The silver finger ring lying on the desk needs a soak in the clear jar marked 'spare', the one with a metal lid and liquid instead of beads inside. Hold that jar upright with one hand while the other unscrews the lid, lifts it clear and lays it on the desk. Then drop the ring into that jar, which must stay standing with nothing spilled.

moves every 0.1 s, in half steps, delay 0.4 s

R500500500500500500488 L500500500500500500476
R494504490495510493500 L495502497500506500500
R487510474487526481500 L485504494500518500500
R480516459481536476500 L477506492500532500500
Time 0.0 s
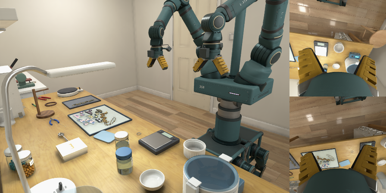C519 R515548519500600500563500422087e556454577 L565542440500600500563500423087e637455463

R474518449479540472500 L472508489500546500500
R471518445479540472500 L473508487500552500500
R469520441479540472500 L468508487500556500500
R468524438480540475500 L465510485500556500500
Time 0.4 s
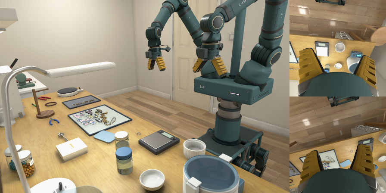C519 R513550514510599492549488414076e552457574 L562543439500600500553500415070e634456461

R468524438478540474500 L463512484500554500500
R469522437478540474500 L463512484499554502500
R470522439479540472500 L464512487499554502500
R470524439479540472500 L465514485500556500500
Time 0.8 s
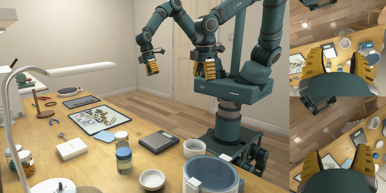C519 R506554502524593473519468407076e542465570 L556545437500600500517500401064e629461457

R468526438478540474500 L465514485500556500500
R467526440478540474500 L463514484500556500500
R469524441478540474500 L465514485500554500500
R469526441479540472500 L464516487499554502500
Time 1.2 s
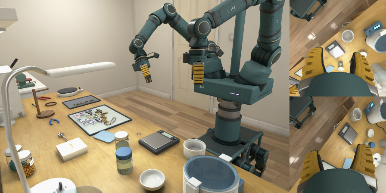C519 R500559489531582452484455412076e533475566 L548547433500600500477500403064e624466453

R470526439479540472500 L465516485499556502500
R471526442480540475500 L465516485500554500500
R470528444480540475500 L467516486500554500500
R471532442478540474500 L466518488500554500500
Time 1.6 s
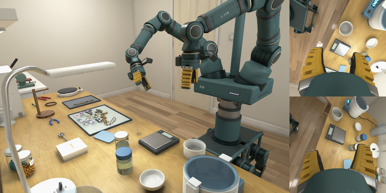C519 R493565476529567432451449429076e525486564 L540550430500600500440500420064e618473449

R471534442480540475500 L465520485499554502500
R472536443480540475500 L467522486499554502500
R473538446479542472500 L467520486500556500500
R476544450479542472500 L468520487500556500500
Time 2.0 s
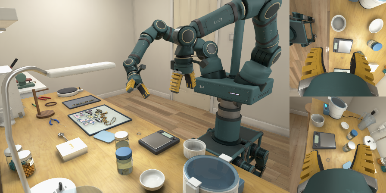C519 R487571464519551416425453454076e519499562 L533554427500600500414500450064e612481446

R476548452480540475500 L469522490499554502500
R479548456480540475500 L474520490499552502500
R481550460480540475500 L478518490500552500500
R485550466481536476500 L482516492498548499500
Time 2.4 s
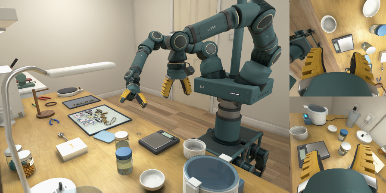C519 R481580451500535406406468489076e514517562 L525559423500600500400500493064e606490445

R488542473484532480500 L485514494498536499500
R489536478485530482500e560684495 L487510495499528502500
R487538486486528483500e564646481 L490510494499522502500
R487536486489522487500e555598471 L490512494500518500500
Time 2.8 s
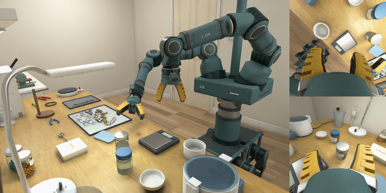C519 R478589443482525405402484514076e513549565 L521562422500600500403500525064e601497444

R492532486492514493500e539560471 L490510497500512500500
R497524489e521528480 L492506498
R498512495e506508490 L494504499
R499506497500500500500e503502495 L497502498500500500500
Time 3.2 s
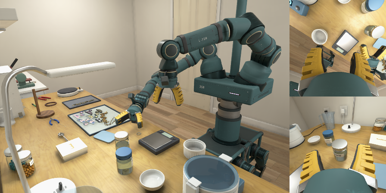C519 R475597439467520408406499533076e524578562 L519564421500600500409500542064e599501444

hold
L500500500
hold
hold
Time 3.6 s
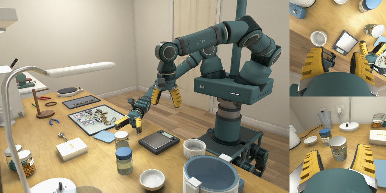C519 R475601438465519408407500536076e527581559 L517565420500600500410500544064e597503445

R494514483
R489528466
R486536455
R482536455
R483528461
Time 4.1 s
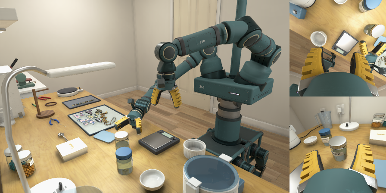C519 R474603436465519408407500535076e527581557 L518565420500600500410500544064e597503445

R487518470
R494508483
hold
R497500501
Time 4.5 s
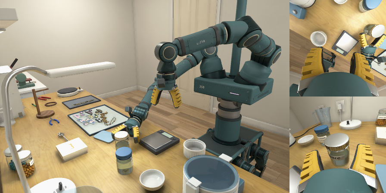C519 R471609428465519408406500535076e527572543 L517565420500600500410500544064e597503445

R499502502500500500460
R500500500500500500460
R500500500500500500460
hold
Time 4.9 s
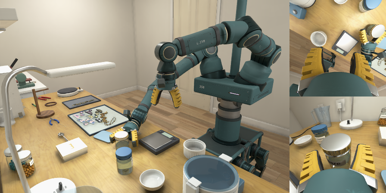C519 R470610426465519408406500535076e528570538 L517565420500600500410500544064e597503445

R500500500500500500460
R500502500500500500490
R500502500500500500490
R500502500501500498490
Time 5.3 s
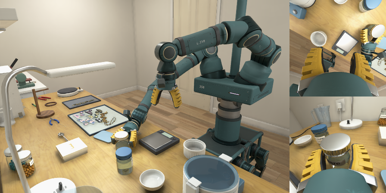C519 R470610426465519408406500535055e528570538 L517565420500600500410500544064e597503445

R501502498501500498490
hold
hold
hold
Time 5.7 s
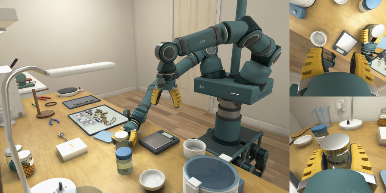C519 R470610426465519408406500535055e528570538 L518565420500600500410500544064e597503445

R500502500
hold
hold
R500486500
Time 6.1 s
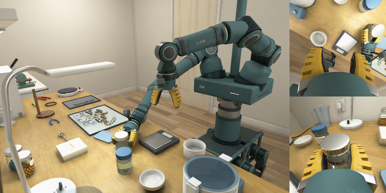C519 R470610426465519408407500535055e528570538 L518565420500600500410500544064e597503445

R503468499
R505444498499490502500
R516436500499478502500
R537442504500472500500
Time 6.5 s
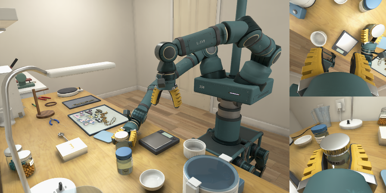C519 R470609426465519408406500535055e527570538 L517565420500600500410500544064e597503445

R562458507501472498500
R581478511500472500500
R588492510500472500500 L499502502
R591500510500472500500 L491508511
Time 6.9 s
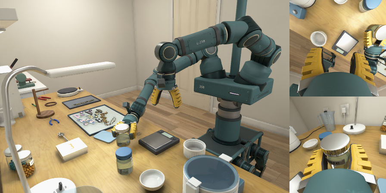C519 R474598426476519405403500524055e521558543 L517565420500600500410500544064e597503445

R589500509500472500500 L482518524
R584500510500470500500 L471528536
R576500508500472500500 L468534541
R557498505500482500500 L472532533
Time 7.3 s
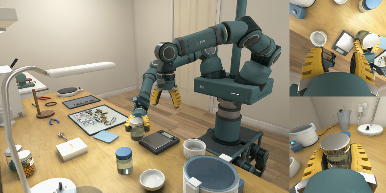C519 R491595428495519402400500505055e517553551 L517566421500600500410500544064e597504445

R540498502 L483528522
R521500503 L492516509
L497506505
hold
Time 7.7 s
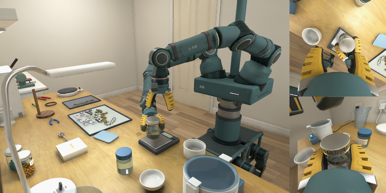C519 R507595430512519403401500488055e516549552 L511572428500600500410500544064e591508449

R500498500
hold
hold
L499524497
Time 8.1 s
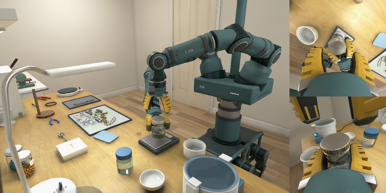C519 R509595430512519403401500487055e516550553 L510575430500600500410500544064e590509450

L500548496
L502554497
L501540498
L502524501
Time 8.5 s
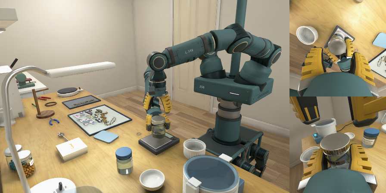C519 R510595430512519403401500487055e515550553 L510576430500600500410500544064e590510450

hold
hold
L500498500500500500460
L500500500500500500460
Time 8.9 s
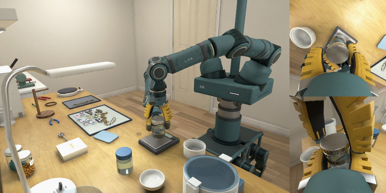C519 R510595430512519403401500487055e515550553 L510585429500600500410500544064e589515449

L500500500500500500460
L500500500500500500460
L500500500500500500490
L500500500500500500490
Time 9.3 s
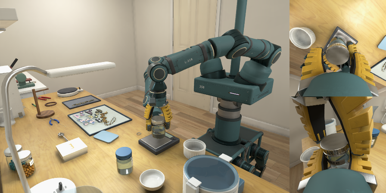C519 R510595430512519403401500487055e516550553 L510585429500600500410500544059e589515449

L500502500500500500490
L500502500500500500490
hold
hold
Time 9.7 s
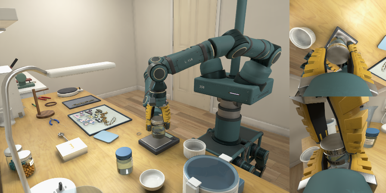C519 R509595430512519403401500487055e516550553 L510585429500600500410500544051e589515449

hold
hold
L498500499500474500500
L498500499500444500500
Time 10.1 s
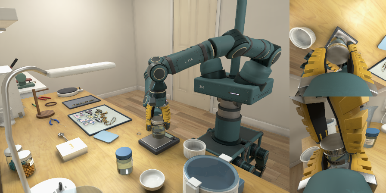C519 R509595430512519403401500487055e516550553 L510585429500600500410500543051e589515449

L499500502499414502500
L499500502499394502500e498494503
L499500502500388500500
L499500502502390501500
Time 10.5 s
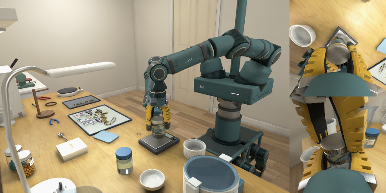C519 R510595430514519403401500486055e515549553 L510585429501600500404501527051e589514450

L499500502502388501500
L500500500500390500500
L499500502500388500500
L500500500500388500500
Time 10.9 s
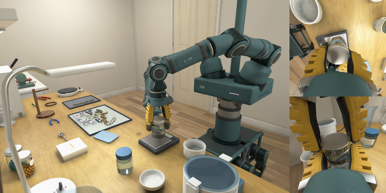C519 R509595430513519403401500487055e515550553 L510585429500600500413500451051e588513451

L500500500500390500500
L500500500500388500500
L499500502499388502500
L499500502499390502500
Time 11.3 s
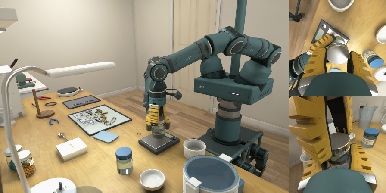C519 R510595430513519403401500487055e515550553 L510585429500600500475500403051e587511454

L501500503502390501500
L500500500502390501500
L500500500500390500500
L499500502500388500500
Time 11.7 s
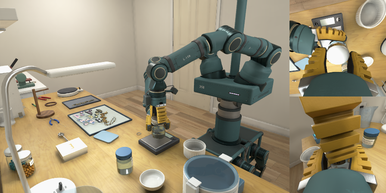C519 R509595430513519403401500487055e515550553 L510584429500600499553499415051e585510457

L499500502500388500500
L501500503502388501500
L499500502502388501500e495498509
L499500502500390500500
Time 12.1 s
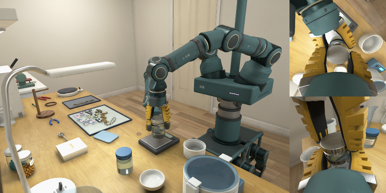C519 R509595430513519403401500487055e515550553 L510584429500600500598500479051e584509460

L500500500500390500500
L501500503500390500500
L502500501500388500500
L499500502502394501500
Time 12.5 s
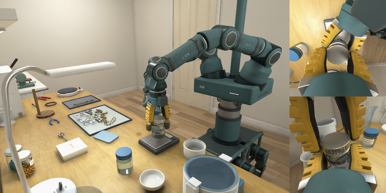C519 R509595430512519403401500487055e515550553 L510584429500600500582500557051e582508462

L499498502502432501500
L499492502500474500500
L500482500
L500472500
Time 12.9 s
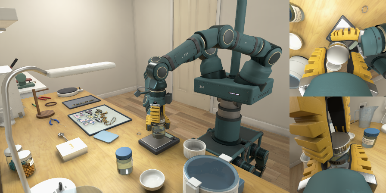C519 R510595430512519403401500487054e515550553 L510584429500600500518500598051e581507466

L500464500
L500464500
L500474500
hold
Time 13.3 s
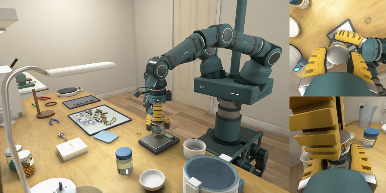C519 R510595430513519403401500487054e515550553 L510581429500600500506500600051e581506467

hold
hold
L515498474500498500500
L532498447500496500500
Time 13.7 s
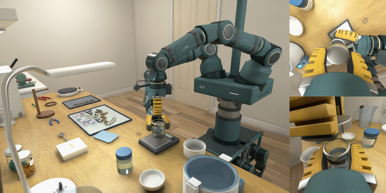C519 R510595430512519403401500487054e515550553 L510575429500600500507500600051e582503467

L545508424500492500500
R498500499 L548520419500490500500
R485500498 L544544426500488500500
R470500497500502500500 L537566438500486500500
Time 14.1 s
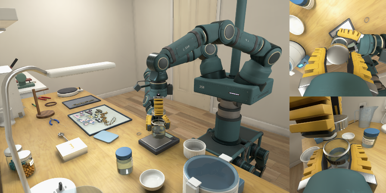C519 R509595430512519403401500487054e515550553 L513575424500600500506500600051e583502464

R453500494500508500500 L526586457500486500500
R442500493500516500500 L516594472500488500500
R432500494500522500500 L510602483500488500500
R429500492500524500500 L508598486499488502500
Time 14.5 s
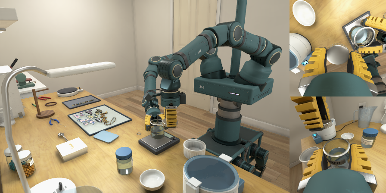C519 R506595430512519403401500488054e516548552 L522584409500600500497500600051e587507456

R423500494500524500500 L508592491499486502500
R424500492500524500500 L504576493499488502500
R426498493500524500500 L502556497500492500500
R427502491500524500500 L501540498500494500522
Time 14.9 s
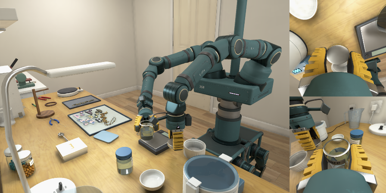C519 R493595428499519402400500501054e517551550 L525605405500600501488499599051e586522452

R439524494499524502500 L500520500
R456546493499526502500
R472560496500524500500
R485558498500520500500
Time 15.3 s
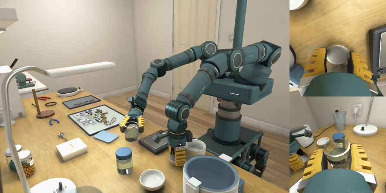C519 R477595426482519404402500518054e519554544 L526617404500600501481499598051e586533451

R495546502500512500500
R499532502
R500514500
hold
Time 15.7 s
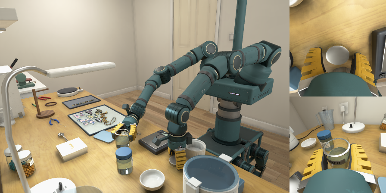C519 R470605425467519407406500533054e526567540 L525618404500600500480500598070e585534451

hold
R500502500500500500525 L506464501
L516428504
L528400511e514372503
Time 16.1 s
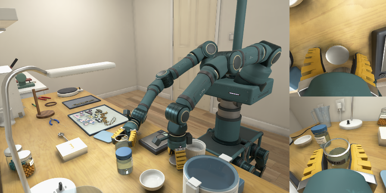C519 R470610426465519408406500535054e528570538 L525618404500600500480500598070e585534451

R503502504 L541402516500500500518e522372506
R507494516 L546408517e531380510
R513484530 L548418517e532398513
R515470543 L540436518e530422512
